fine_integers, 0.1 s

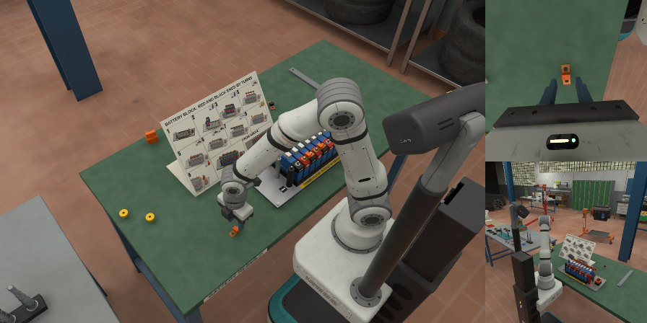R 345 271 54, -1 0 -100, -100 -4 1, 36. Base. Camera -140 691 1117, 47 -44 -76, -69 -72 -1
34539,27053,5417,22611,-21743,-91,3609,0,0,0

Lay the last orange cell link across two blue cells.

34544,27058,4999,22613,-21744,-95,3609,5,0,0
